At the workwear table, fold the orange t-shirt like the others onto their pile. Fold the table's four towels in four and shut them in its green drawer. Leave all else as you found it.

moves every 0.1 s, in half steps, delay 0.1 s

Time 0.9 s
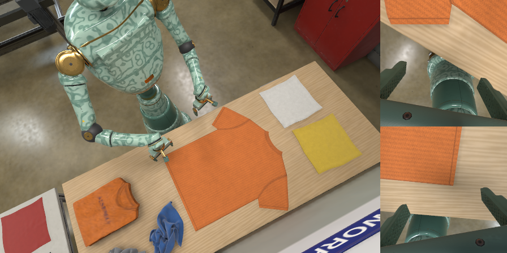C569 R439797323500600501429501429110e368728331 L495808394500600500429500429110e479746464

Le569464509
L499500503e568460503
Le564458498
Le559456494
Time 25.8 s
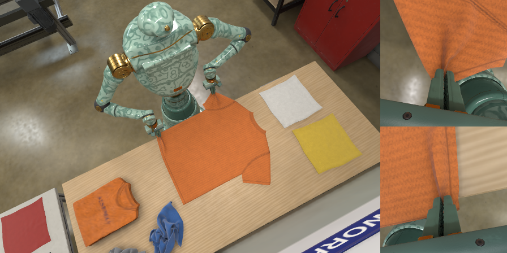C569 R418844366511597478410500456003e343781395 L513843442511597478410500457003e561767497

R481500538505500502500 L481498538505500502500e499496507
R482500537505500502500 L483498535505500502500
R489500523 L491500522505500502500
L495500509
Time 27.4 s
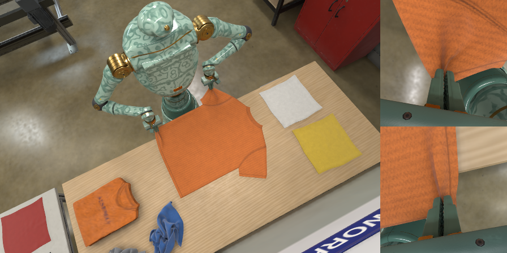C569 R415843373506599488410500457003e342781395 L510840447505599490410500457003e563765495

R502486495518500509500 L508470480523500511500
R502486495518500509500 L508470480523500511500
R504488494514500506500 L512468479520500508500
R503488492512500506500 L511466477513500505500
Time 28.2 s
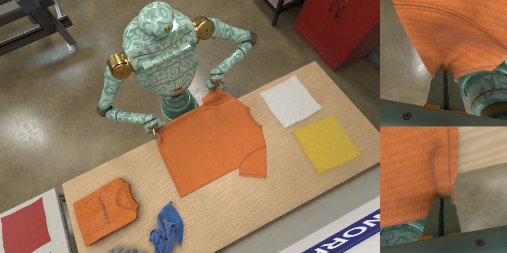C569 R417838370496600508410500456003e350782385 L515825437493599515410500457003e568762481

R501488493512502506500 L512466474511500504500
R502490495510500506500 L514468473511500504500
R504492494510500506500 L516470468509500505500
R505492493512500506500 L519474462509498505500
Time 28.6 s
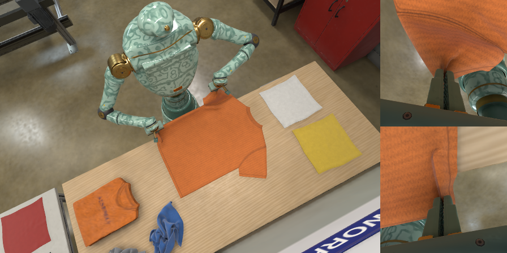C569 R417835368492598516410499456003e353781380 L518818431490597522410500457003e570759474

R505494491511500504500 L520474459509498505500
R503494492511500504500 L520474459508500503500
R503494492512500506500 L520472459508502503500
R503492492510500506500 L518474463508500503500
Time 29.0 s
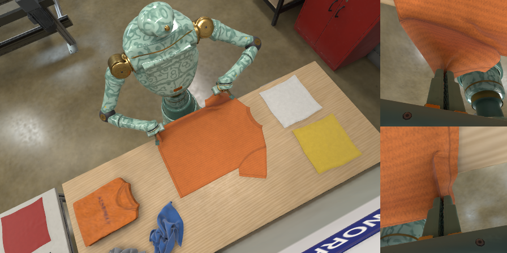C569 R418834367488596524410500456003e357780376 L522812422487595528410500456003e571756465

R502494495506500504500 L511484477
hold
hold
hold
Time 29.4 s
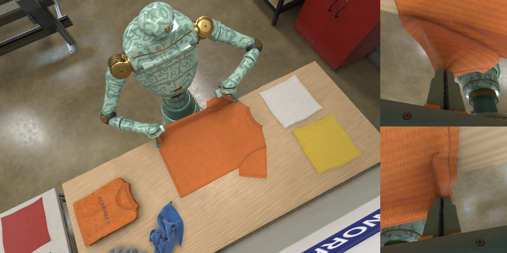C569 R419833366486595528410500456003e358779374 L524809418485594531410500456003e571755462

hold
hold
hold
L501502502
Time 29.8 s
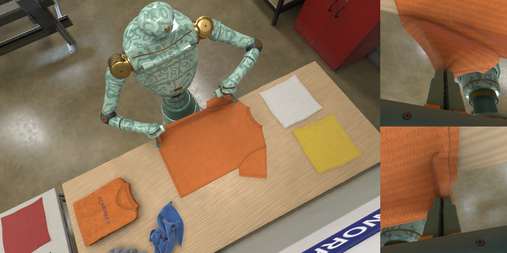C569 R419833366486595528410500456003e358779374 L524809418485594531410500456003e571755462

hold
hold
hold
B501500500
B505500500
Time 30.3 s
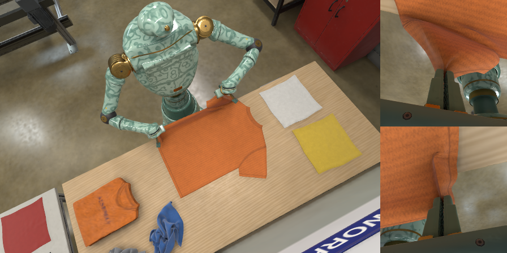C569 R419833366486595528410500456003e358779374 L524810418485594531410500456003e571755462

B511500500
L501500497 B516500500
B521500500
R500500500 B525500500
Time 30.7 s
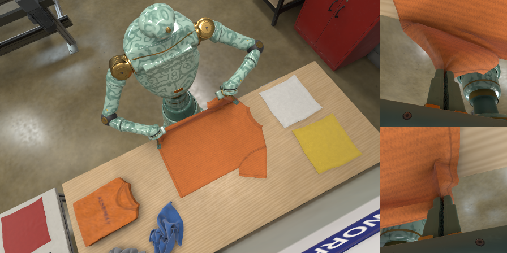C569 R421833361486595528410500456003e361779368 L527810413486594531410500456003e574755456

B527500500
B527500500
B527499500
B525499500
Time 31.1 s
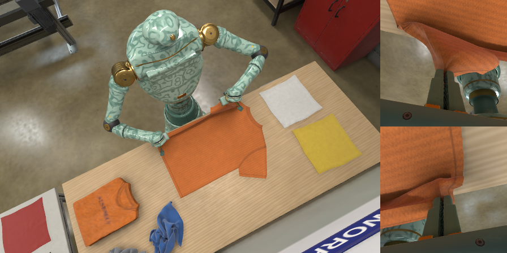C569 R426833350486595528410500456003e366779357 L532810402485594531410500456003e579755446

B522500500
B518500500
B512500500
B506500500
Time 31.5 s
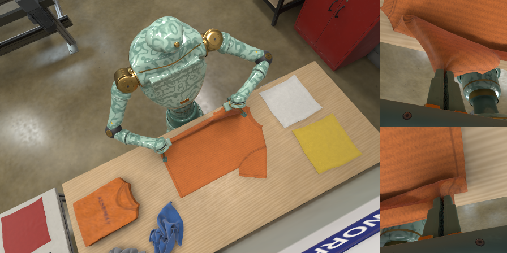C569 R430833342486595528410500456003e369779350 L536810394485594531410500456003e582755439

hold
hold
hold
hold
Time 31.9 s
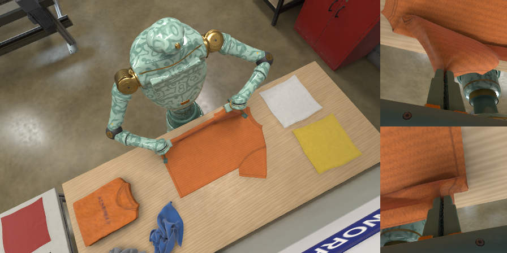C569 R430833342486595528410500456003e370779350 L536810394486594531410500456003e583755438

hold
hold
hold
hold
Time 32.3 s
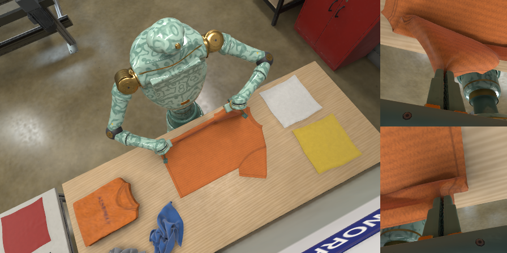C569 R430833342486595528410500456003e370779350 L536810394485594531410500456003e583755438

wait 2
R501500497505500502500 L506506486505500502500
R502502495511500504500 L513514472509500505500
R503504492512500506500 L516516464510500506500
R502504495512500507500 L518516463509500505500
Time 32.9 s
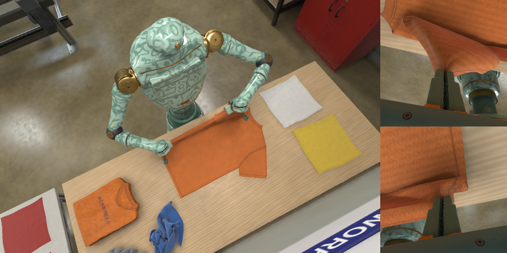C569 R431834341484593533410500456003e372779348 L538812390483592535410500456003e581757434

R502502495512500507500 L517516465509500505500
R502502495512500506500 L517516467509500505500
R504502494512502506500 L518516464511500504500
R504502494512502506500 L517516465511500504500
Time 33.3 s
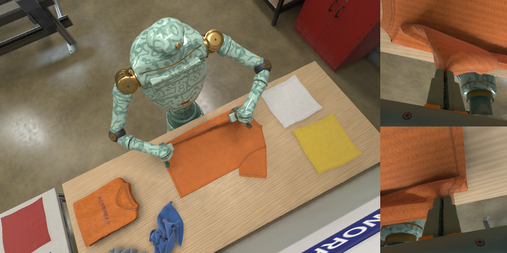C569 R431835340480589541410500456003e376778344 L541815382479588542410500456003e578758425

R501504493512500506500 L514520469506500504500
R502506495511500504500 L514524473503500501500
R502506495509500505500 L514528473504500500500
R502506495509500505500 L514528473505500502500
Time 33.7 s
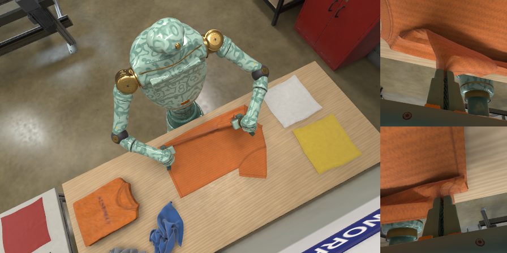C569 R432836338477584549410500457003e381778342 L545820375477585547410500456003e574760418

R503506492510500506500 L513528472504500503500e473520471
R504506494512500506500 L514528473503500501500e470520470
R503506496511500504500 L514528473504500500500
R502506495509500505500 L512528474503502501500
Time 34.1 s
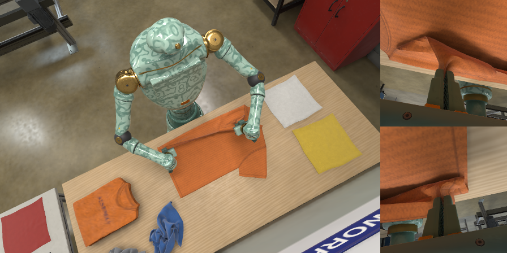C569 R433837337473579555410500457003e386777340 L548827369475583550410500456003e567764411

R502510495507500505500 L509530478
R504512494506500504500e522496490 L509532482499500498500
R504512494506500504500 L509532482
R503510492506500504500 L507534483
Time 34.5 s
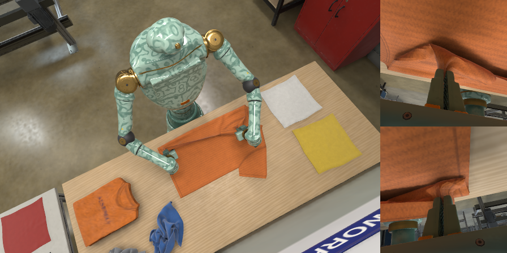C569 R433840336471575560410500456003e391777338 L550833365475582552410500456003e560766405

R502512495505500502500 L507534483
R502512495505500502500 L507530483
L505518491
hold
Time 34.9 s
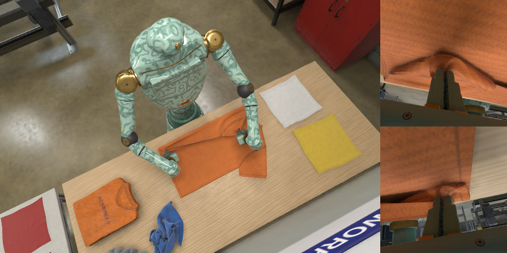C569 R434842334469571564410500457003e395777338 L551840361475582552410500456003e553768399

R500500500500500500500 L500500500
L500498500500500500500
hold
hold
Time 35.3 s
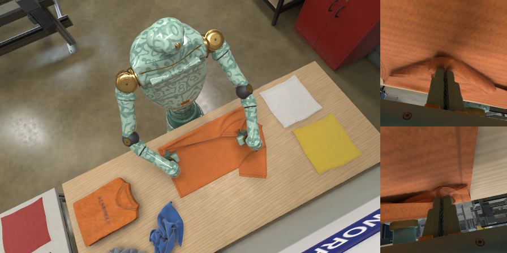C569 R434842334469571564410500457003e395777338 L551841361475582551410500456003e553768399

hold
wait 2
L498498501
hold
L501498502
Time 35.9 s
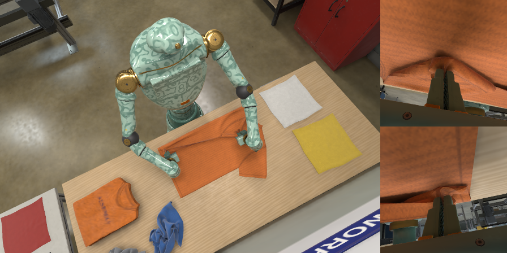C569 R434842334469571564410500457003e395777338 L551841361475582552410500456003e554768399

hold
hold
hold
R496494506501500502500 L496492506503500501500
R494488512503500501500 L494484512
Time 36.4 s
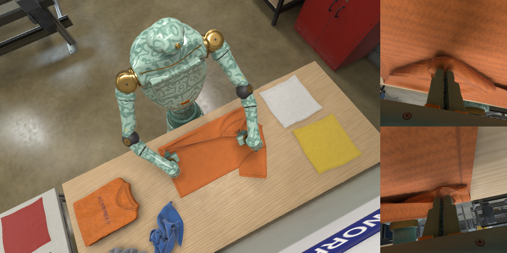C569 R434842334469571564410500457003e395777338 L551840361475582552410500456003e554767399

R493484512503500501500e486486489 L494482514505500502500
R493484512503500501500e487484486 L494482514
R494486512504500503500 L494482514505500502500
R495488513505500502500 L494484516505500502500
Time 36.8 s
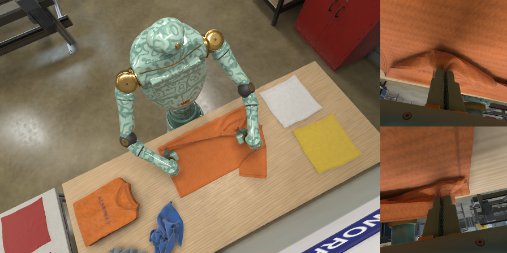C569 R432839337468569565410500456003e392774336 L550837364474580554410500456003e558767403

R494496514505500502500 L493494517506500504500
R490506516505500502500 L491506518509500505500
R489512519506500504500 L489514519509500505500
R491512518506500504500 L491514518508500503500
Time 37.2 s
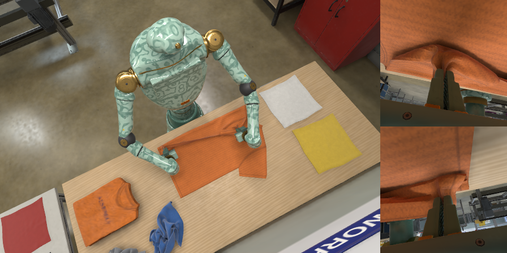C569 R431839340467566567410500456003e391775336 L548836368472576558410500456003e557768403

R496506511 L495508513505500502500
L498502505
hold
hold
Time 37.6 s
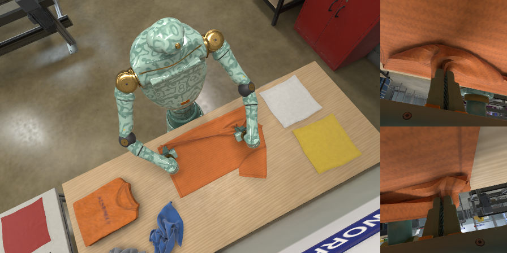C569 R430840342466564569410500456003e391775337 L547838370471574560410500456003e557769403

R496494506495500498500 L494482510497500499500
R494490512490500494500 L488466521494500496500
R492486515488500493500 L488460530492500497500
R493486517488500494500 L486458531493500499500
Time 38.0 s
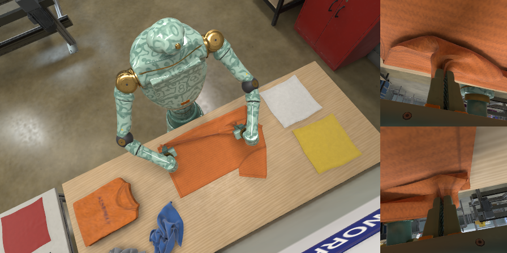C569 R429839344469570565410500456003e386775338 L546832373473578557410500457003e565767410

R494486514488500494500 L487458528495500498500
R493488512488500494500 L487458528495500498500
R493486512488502494500 L487458528495498498500e528486535
R494486514488502494500 L487460528494498496500
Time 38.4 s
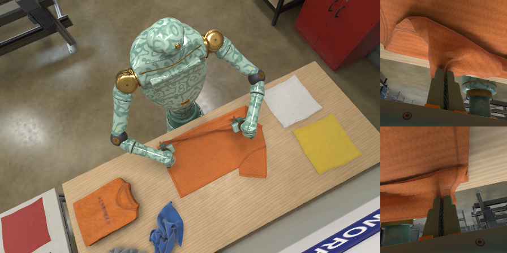C569 R428836346472577558410500457003e378773339 L543823379474581553410500457004e573763419

R493488517488500494500 L483464535494500496500
R491490518488500494500 L480468541494500496500
R489492519488500494500 L479470544494500496500
R492492520490500494500 L479470544492500497500
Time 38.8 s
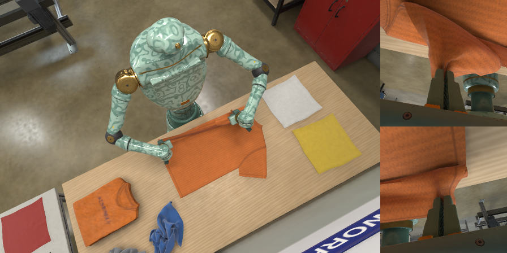C569 R426834350475583551410500457003e372772342 L539816387477585548410500456004e578760427

R492492520490500494500e473502518 L481470543492500497500
R491492518488500494500 L481470543494500496500
R489492519489500496500 L480470541494500496500
R491492518489500496500 L480472541494500496500
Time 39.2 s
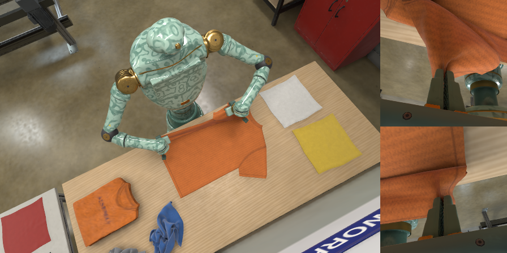C569 R424832354479588544410500457003e366772345 L535810396480588542410500457004e582756435

R490496520490500494500 L481482543495500498500e508496534
R491500522490500494500 L479494544495500498500
R490502520491500495500 L478498542492500497500
R490502520492500497500 L480498541492500497500
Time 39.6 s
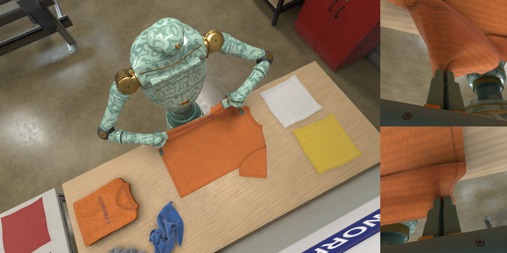C569 R422832358483591537410500457003e361771348 L530808405482591537410500457004e583755443

R490502520491500495500 L480500541494500496500
R491502522491500495500 L481500543494500496500
R488500521491500495500 L481498543494500496500
R489500519491500495500 L481498538495500498500
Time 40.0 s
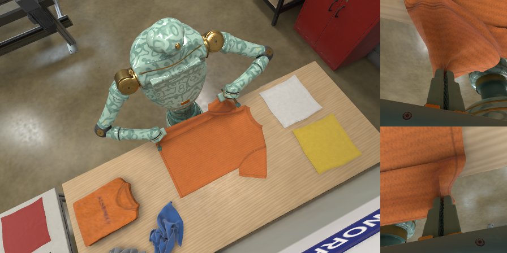C569 R420832363485594530410500457003e356770352 L526808414484593532410500456004e584755449

R495500513 L487498524
L497500508499500498500
R500500500500500500500
L500500500500500500500
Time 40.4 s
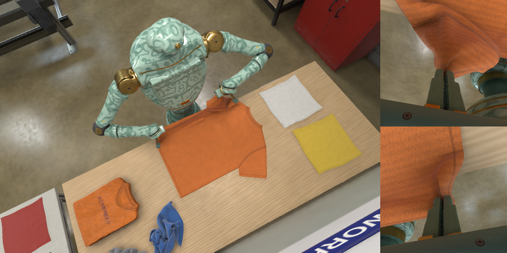C569 R419832364487595528410500457003e355770353 L525808417485594531410500456004e584754451

hold
hold
hold
hold
hold
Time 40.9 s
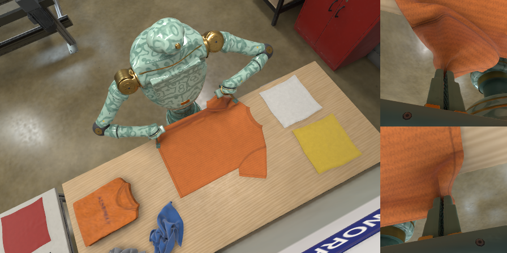C569 R419832364487595528410500457003e355770353 L524808417485594531410500456004e584754451

hold
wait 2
R505502491504500503500 L508502485503500501500
R507504483506500504500 L515506471505500502500
R509504478509500505500 L518510463506500504500
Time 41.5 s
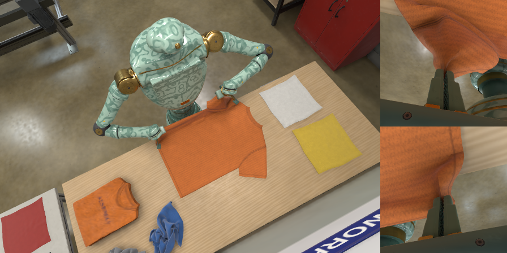C569 R420833363485594531410500457003e357770352 L526808414484593533410500456004e584755449

R510504480509500505500 L518510463505500502500
R510504480509500505500 L518508464505500502500
R510504480509500505500 L517508465505500502500e493512477
R510504480509500505500 L518508464505500502500
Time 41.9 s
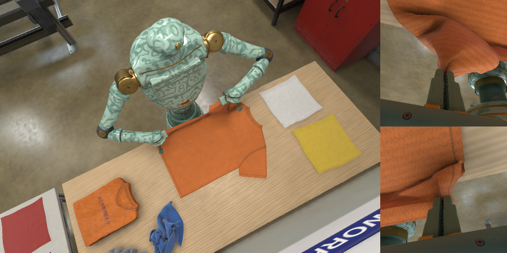C569 R422834358482591537410500457003e362772348 L530811406482591537410500456004e583757444

R508504480509500505500 L518508464505500502500
R508504485509500505500 L516510468506500504500
R506504486509500505500 L513514472506500504500
R507504488508500503500 L515516471506500504500
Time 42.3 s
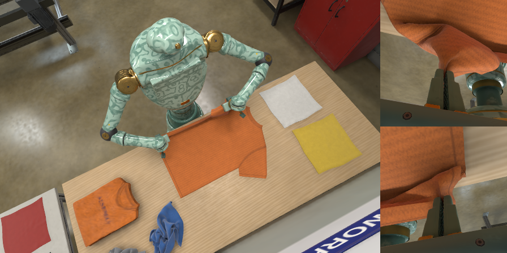C569 R424835354479587544410500456003e366773345 L533813399479588542410500456004e581758438

R506504488508500503500 L515516471506500504500
R506504488509500505500 L513516472507500501500
R506504488509500505500 L513514472507500501500
R506504488509500505500 L515514471506500504500
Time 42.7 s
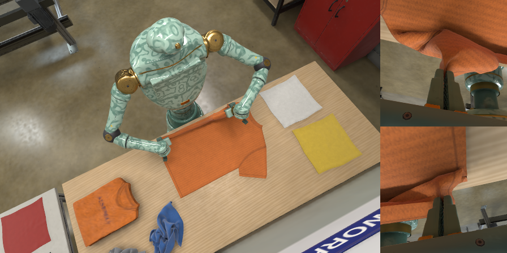C569 R425836352476584549410500456003e370773343 L536817392477585547410500456004e579760432

R507504488509500505500e522508496 L514516473506500504500
R506506488509500505500 L514516473505500502500
R504506489509500505500 L513516472505500502500
R504506489509500505500 L512518474508500503500
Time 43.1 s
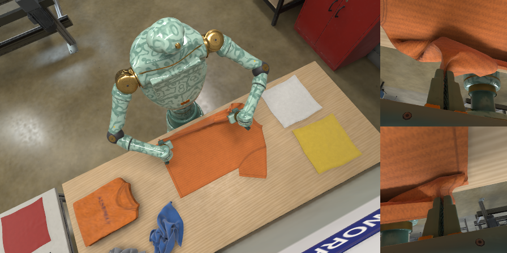C569 R427837349473579555410500456003e375775342 L539820386475582551410500456004e576761425

R506506488509500505500 L513522476508502503500e480516472
R504506489509500505500 L511524477505500502500
R505504491508500503500 L511524477505500502500
R505506491509500505500 L511524477505500502500
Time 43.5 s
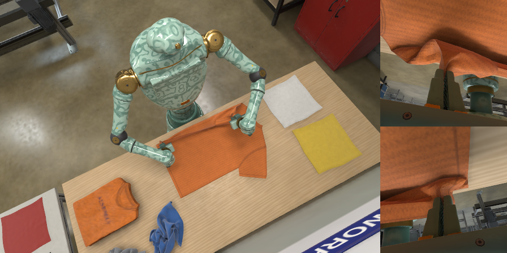C569 R428839347471574561410500456003e380775340 L542825381473578556410500456004e572764419

R504506489509500505500 L511524477506500504500
R506506488509500505500 L512524479506500504500
R505506491507500505500 L512522479505500502500
R505506491506500504500 L510524480504502500500
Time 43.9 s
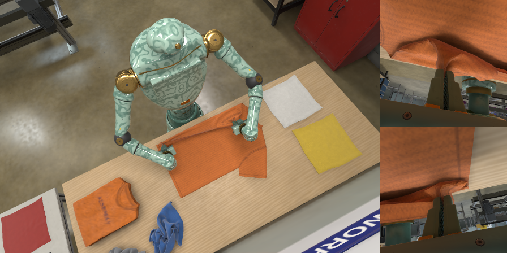C569 R429840344468569565410500456003e386776338 L544831376470574560410499456004e566766411

R505508491508500503500 L508526480504502500500
R503508492509500505500 L507528483503500501500
R503508492507500505500 L509528482503500501500
R505508493506500504500 L509528482503500501500
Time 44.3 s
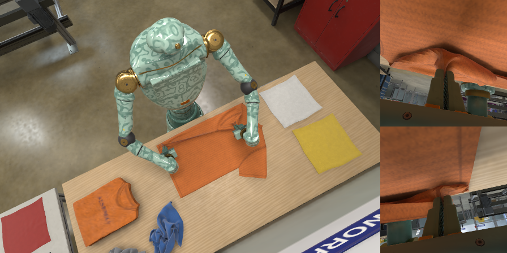C569 R430842342466563570410500457003e392776337 L546837372469572563410499456004e558768404

R505508491508500503500 L507524483503500501500
L505514491
hold
hold
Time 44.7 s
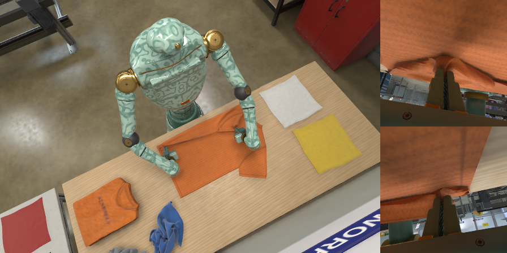C569 R431843341465560572410500456003e396776337 L547840369469571563410499456004e551769398

L500500500
hold
hold
hold
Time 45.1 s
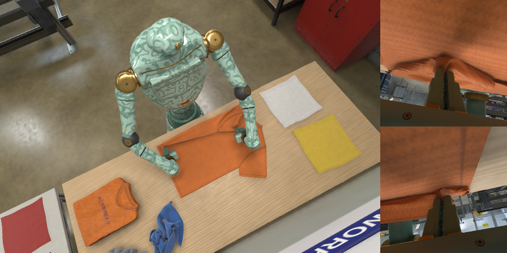C569 R430843341465560572410500457003e396776337 L547840369469571563410499456004e551769398

hold
R500500500500500500512 L501498502500500500511
hold
hold
L498500501
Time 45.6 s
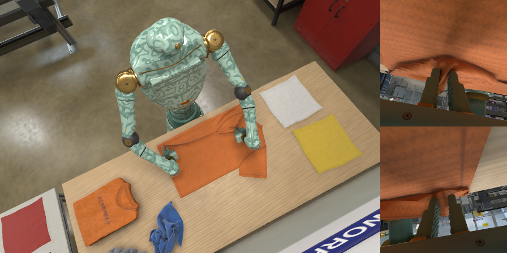C569 R431843341465560572410500457015e396776337 L547840370469571563410499456015e551769398

hold
hold
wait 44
R498498501500500500515 L500500500500500500516
hold
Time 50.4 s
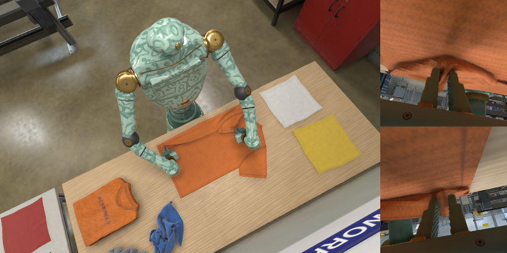C569 R431843341465560572410500457015e396776337 L547840370469571563410499456017e551769398

hold
R501500502
R501500502500500500515 L501498502500500500514
hold
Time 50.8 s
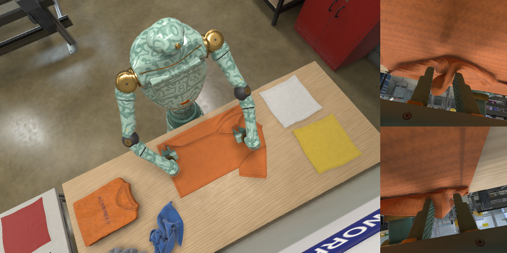C569 R430843341465560572410500457044e396776337 L547840369469571563410499456044e551769398

hold
hold
R504496494495500498500 L502496495496500497500
R509492482483500493500 L507492483488500493500
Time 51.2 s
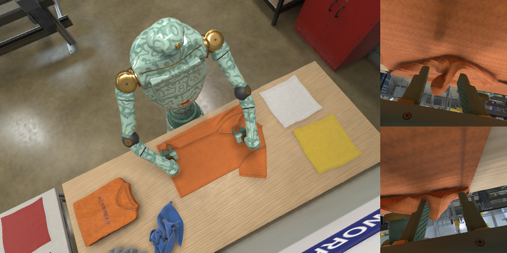C569 R431843341466561571410500457045e395776337 L548840369469571563410500456045e552769398

R512490474477500489503 L510490475480500490504
R514490473476500487500 L512488474478500491500
R513490472474500488505 L514488473480500490500
R513490472474500488500e477502507 L514488473480500490500
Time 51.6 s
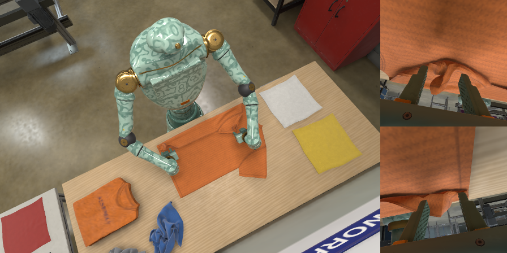C569 R434841335472576558410500456050e390775337 L550838363475582551410500457049e558767403

R517484465474500488500e480500505 L512484474478500491500
R521472456473500486500e484494499 L512476479477500489500
R524464448471500485500 L511470481476500487500
R524464448472500487500 L509468482475500490500
